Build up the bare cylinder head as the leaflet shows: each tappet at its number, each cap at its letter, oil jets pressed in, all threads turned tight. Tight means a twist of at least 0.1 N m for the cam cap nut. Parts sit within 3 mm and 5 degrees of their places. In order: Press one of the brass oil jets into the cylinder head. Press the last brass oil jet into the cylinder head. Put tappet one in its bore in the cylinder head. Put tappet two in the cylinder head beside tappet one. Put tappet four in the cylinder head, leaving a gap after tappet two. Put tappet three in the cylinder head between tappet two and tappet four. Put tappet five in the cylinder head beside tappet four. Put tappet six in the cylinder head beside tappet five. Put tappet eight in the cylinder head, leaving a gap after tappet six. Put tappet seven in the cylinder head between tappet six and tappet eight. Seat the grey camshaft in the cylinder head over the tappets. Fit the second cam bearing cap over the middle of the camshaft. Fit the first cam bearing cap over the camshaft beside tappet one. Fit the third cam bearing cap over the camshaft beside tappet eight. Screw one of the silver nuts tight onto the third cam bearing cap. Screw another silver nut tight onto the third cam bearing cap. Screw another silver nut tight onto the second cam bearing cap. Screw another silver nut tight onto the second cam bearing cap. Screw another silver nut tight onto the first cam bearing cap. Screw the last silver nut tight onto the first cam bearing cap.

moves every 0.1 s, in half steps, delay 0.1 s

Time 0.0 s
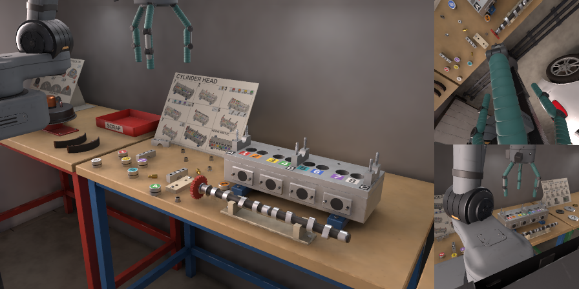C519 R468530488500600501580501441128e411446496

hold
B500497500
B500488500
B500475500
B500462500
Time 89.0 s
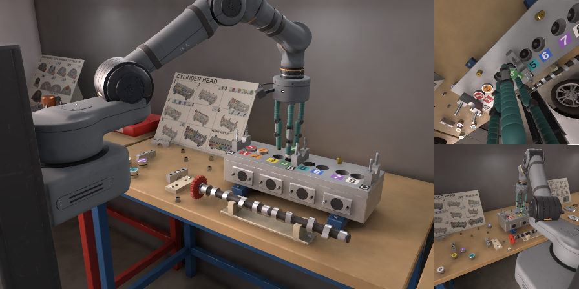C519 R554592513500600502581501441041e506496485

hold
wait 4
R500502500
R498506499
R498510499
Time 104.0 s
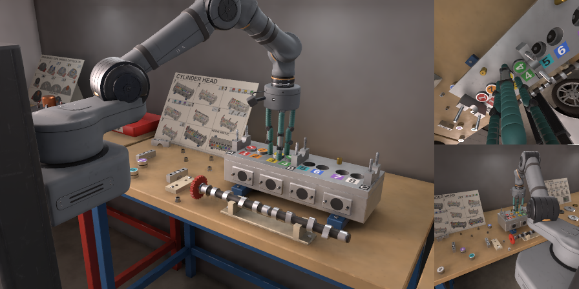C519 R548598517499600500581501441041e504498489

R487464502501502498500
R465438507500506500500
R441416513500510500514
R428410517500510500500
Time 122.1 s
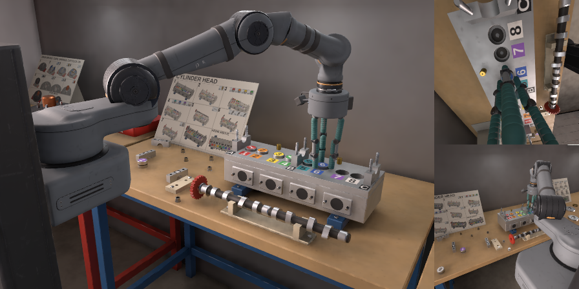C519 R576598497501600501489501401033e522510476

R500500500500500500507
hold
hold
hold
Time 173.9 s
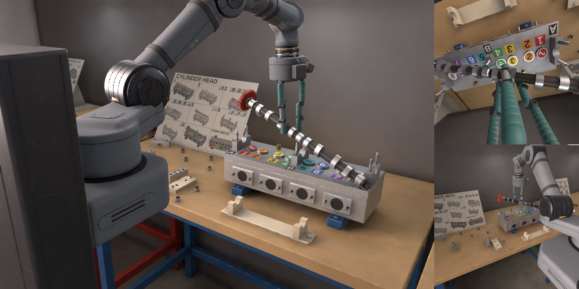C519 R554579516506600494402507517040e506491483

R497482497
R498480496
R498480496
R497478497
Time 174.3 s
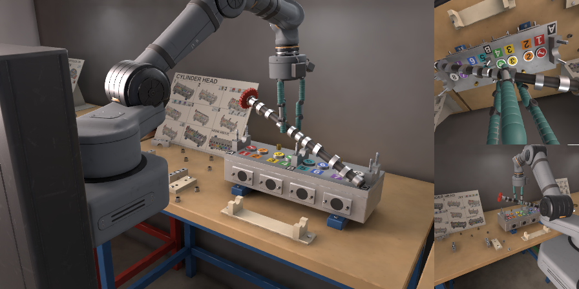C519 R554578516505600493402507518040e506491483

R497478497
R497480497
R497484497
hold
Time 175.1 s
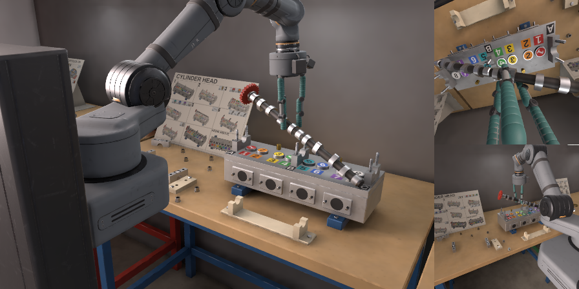C519 R554576516506600493402507518040e506490483

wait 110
R498488499497502500500
R502490501
R505492504498504499500
R505494504498506499500
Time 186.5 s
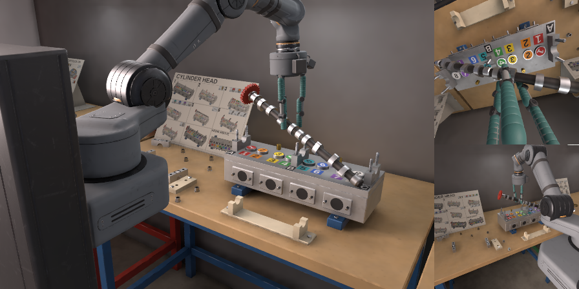C519 R554576517505600492402507520040e507491483

R503496505497504497500
R502498507497504497500
R499500507495502496500
R496502507495500496500
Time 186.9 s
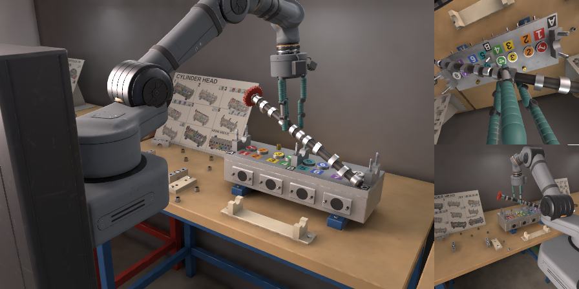C519 R556577518507599490403509523040e508494485

R495504506494500495500
R492508506494500495500
R493508505492500494500
R492508506493500496500
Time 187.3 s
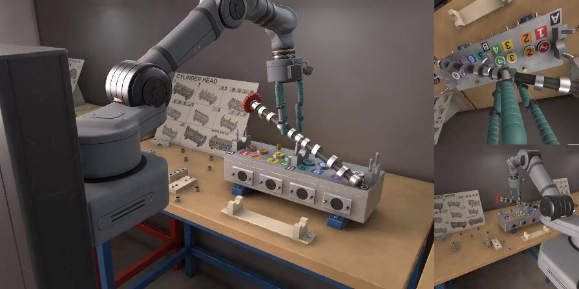C519 R555581520511598485404514524040e507497489

R493506505493498496500
R495506503494498495500
R494504500494500495500
R493500502494500498500
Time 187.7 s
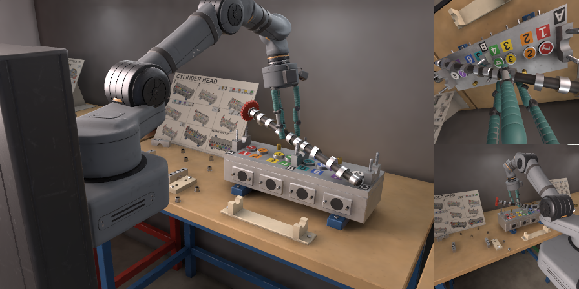C519 R554585521514597480404519522040e505501493

R494498500496500499500
R497496500497500497500
R497496497497498497500
R497494497
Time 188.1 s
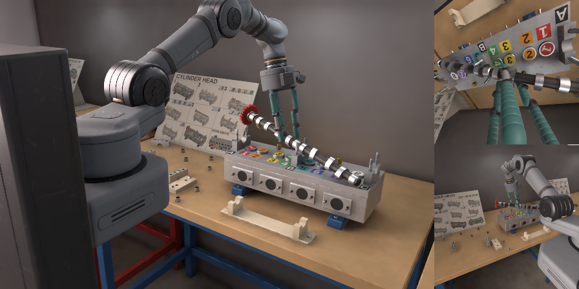C519 R554587522516596477405521522040e505503495

hold
hold
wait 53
R496492499497502497500
hold
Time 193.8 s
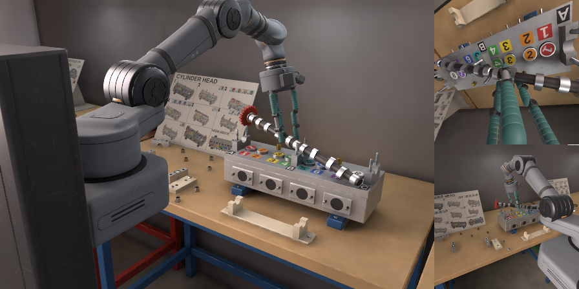C519 R554588522516596477405521521040e504503495

R494494498493500496500
R493496499491500495500
R494498498490500494500
R494498498491500495500
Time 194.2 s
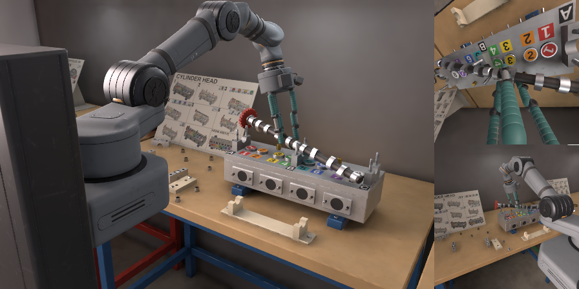C519 R554589522519594473405525520040e504505497

R494496498491502495500
R494498498492502494500
R494498498491500492500
R494498498490500494500
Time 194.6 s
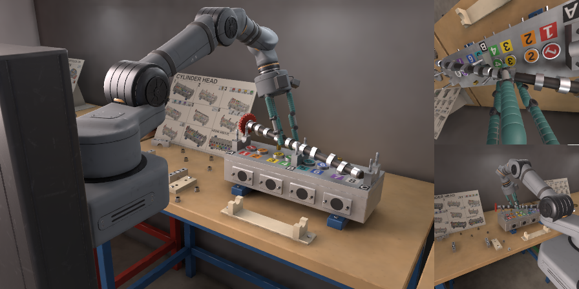C519 R554590522524592468407531518040e502508500

R494498498491502495500
R495498496491502495500
R495498496491500495500
R495496496493500496500
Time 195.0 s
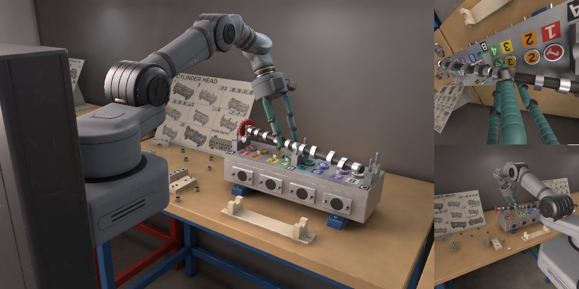C519 R554592523528588462408536516040e501513503

R495496496495502496500
R495496496495502496500
R495498496
R495498496496500499500
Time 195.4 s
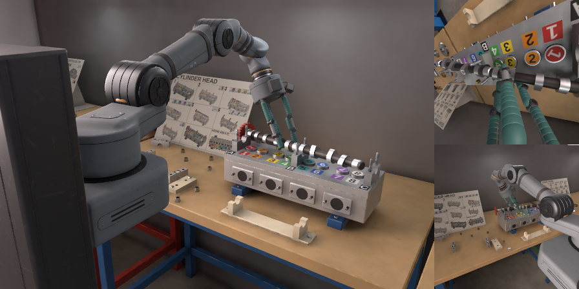C519 R554593523531586459409539514040e500515504

R495498496
hold
hold
hold
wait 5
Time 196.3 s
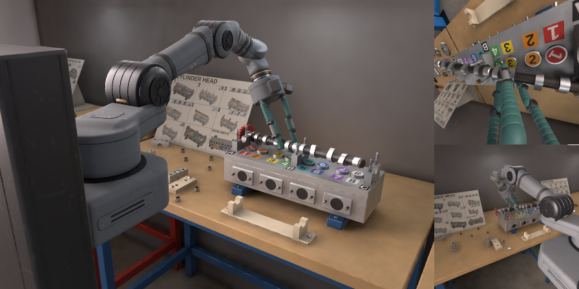C519 R554593522531585458409540513040e500516505

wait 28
R496498499500502500510
R496498499500502500504
hold
hold
hold
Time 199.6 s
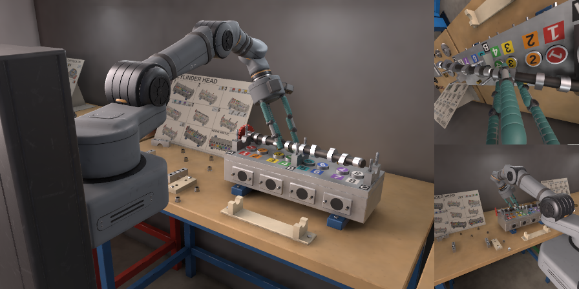C519 R554593522531585457410540514044e500516505

R496500499
hold
R498500499
R498500499
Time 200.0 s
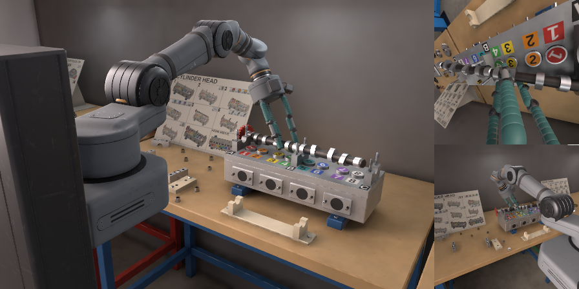C519 R553593522531585457410540514045e500516505

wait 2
R497492503502500501505
R496484505503500503500
R498482506506502505500
R499486504510504506500
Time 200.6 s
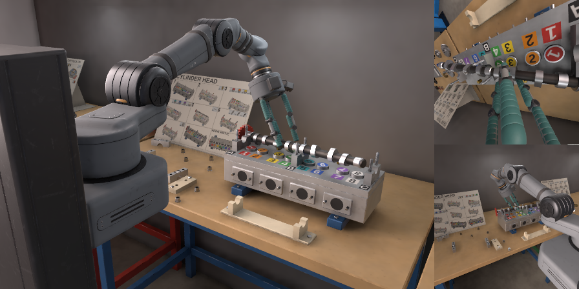C519 R553591522530586458409539515049e500515504

R502490504513504509500
R502494501515506510500
R505498497518508510500
R504504495519506511500
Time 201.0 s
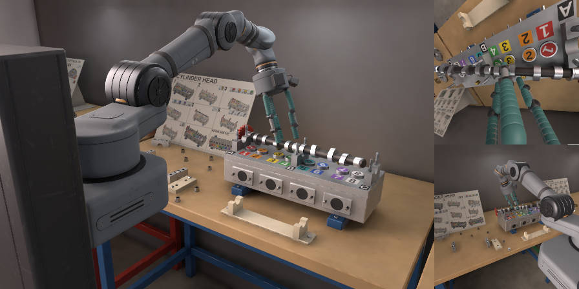C519 R553589523522591466408531523050e503511501

R504506495519506511500
R502508494518508510500
R504512493518506510500
R504512493518506510500
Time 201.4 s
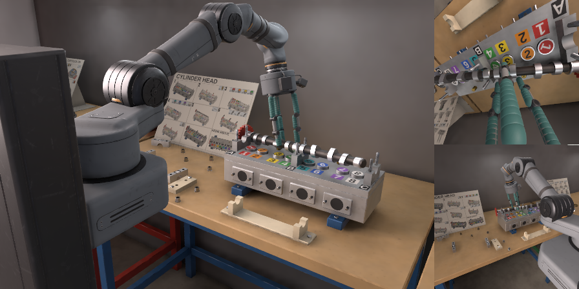C519 R554591522514597478407520531050e506506496

R502512491515506510500
R502512491512504508500
R502510494510504506500
R501508496507504504500
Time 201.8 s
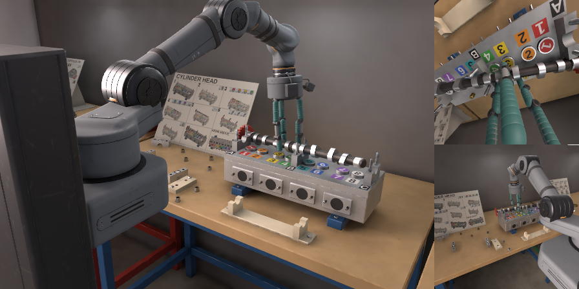C519 R554593520506599488407510536050e508503491

R501504498503502503500
hold
R500500500
hold
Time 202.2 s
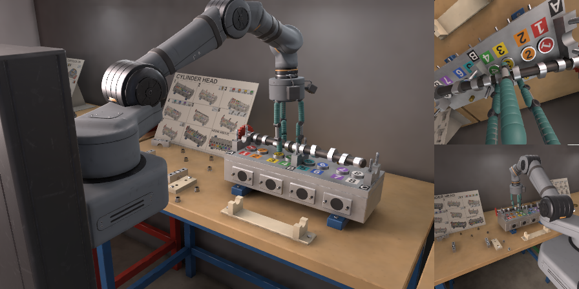C519 R555594520505599491408508538050e510503489

hold
R499500502501498498500
R500502503503498497470
hold
hold
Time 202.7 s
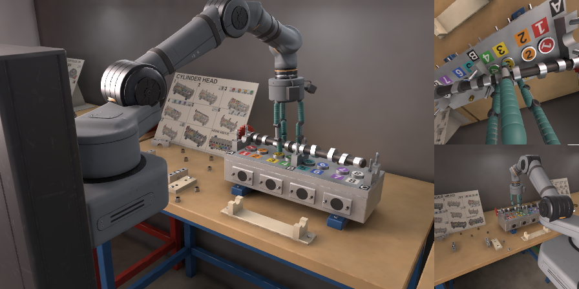C519 R555594520506599492407508537049e509502489

R500502500
hold
hold
hold
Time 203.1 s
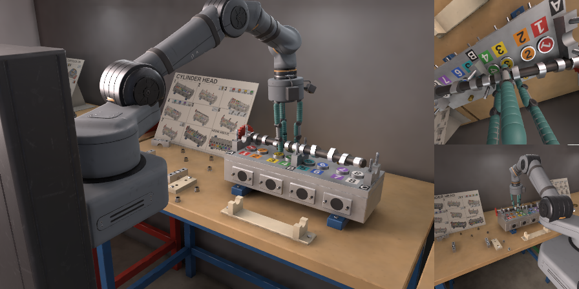C519 R555594521506600492408509537039e508502489

R500498497
R500494497
R500488497500500503500
R500480497
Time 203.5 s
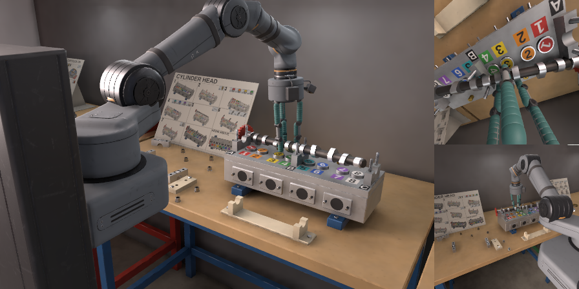C519 R555594520506600492408509537039e508502489

R500472497503500503500
R501462498504500501500
R500454497504502501500
R498440499503502503500
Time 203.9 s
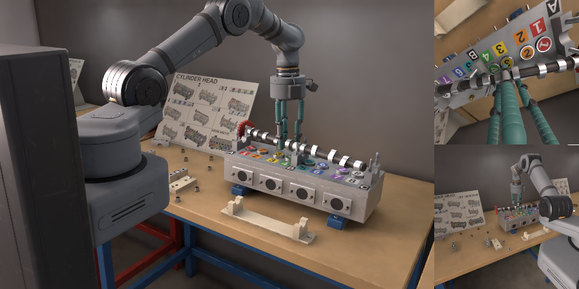C519 R555592520503600494408505538039e509501487

R500440497505502504500
R500446497505500504500
R498456496503500503500
R497460497
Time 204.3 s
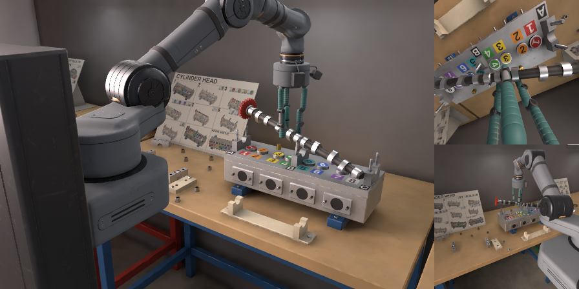C519 R555583520500600499407501538039e510496484

R497468497500500500500
R498474496
R500480497
R497484497
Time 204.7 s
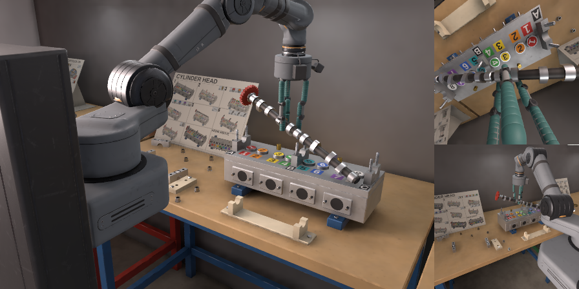C519 R555578520499600500408499539039e510494483

hold
hold
hold
hold
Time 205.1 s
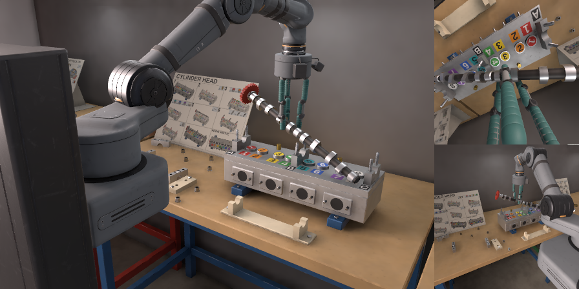C519 R555577520500600500408500538039e510494483

R497488495
hold
R494488495
R495488496
R495488496497500500500
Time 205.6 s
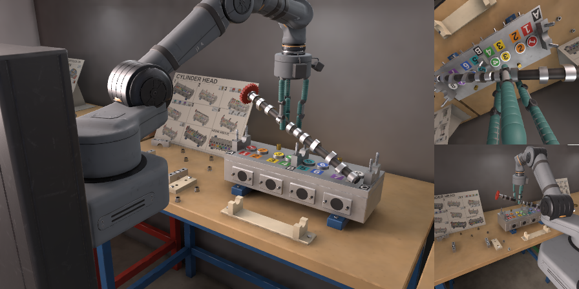C519 R555577520500600500408500538039e510494483

hold
hold
R498490496
R497494497
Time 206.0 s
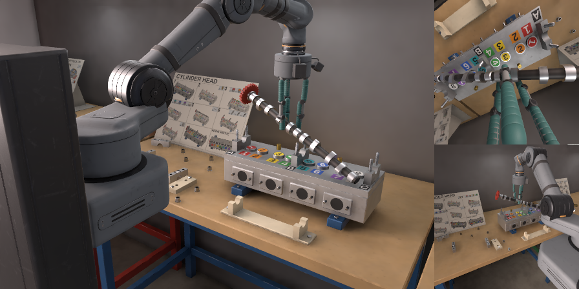C519 R555577520499600499408500538039e510494483

R497500497496500499500
R497502500494502498500
R498504499494502495500
R498506499494502495500
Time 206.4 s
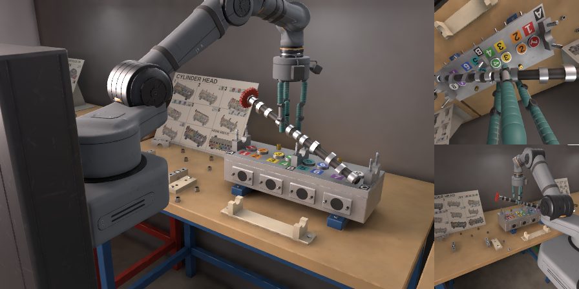C519 R555580520501600496408503539039e510495484

R498508496494502495500
R500508497494502495500
R500508497491500495500
R497506497493500496500
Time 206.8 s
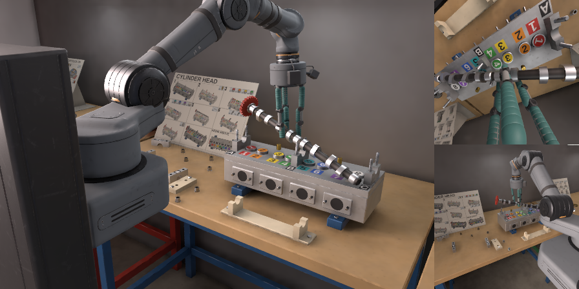C519 R555584520506599491409509540039e508498487

R497504497494500495500
R494504498494500495500
R494500500
R494496500496500499500
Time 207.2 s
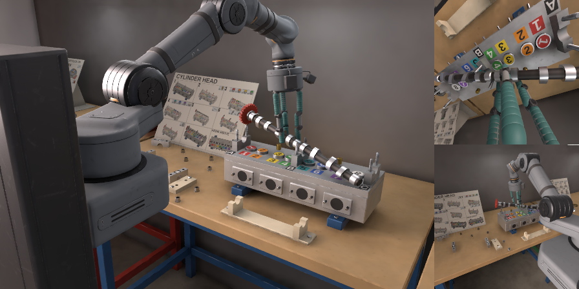C519 R555588520510599486410514540039e507500490

R496494499496500499500
R497494497493500496500
R496496499492500494500
R494496500492500494500
